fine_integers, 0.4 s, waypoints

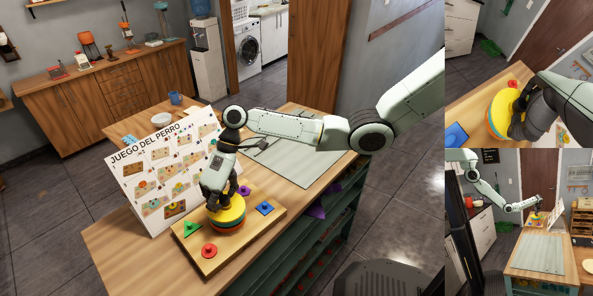R 671 241 1009, 1 -1 -100, 22 98 -1, 22, tips 23 28 129, 23 85 131, 8 53 89, -13 48 79. Base. Camera 388 665 1590, 42 -69 -59, -89 -43 -13
67051,24076,100884,3493,31125,-143,2199,2271,2759,12904,2253,8454,13071,824,5284,8935,-1333,4827,7942,0,0,0

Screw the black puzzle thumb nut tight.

67089,24155,100998,-2325,31293,15,1418,2267,3089,12858,2367,7821,13071,824,5291,8906,-1335,4827,7953,-24,5,0
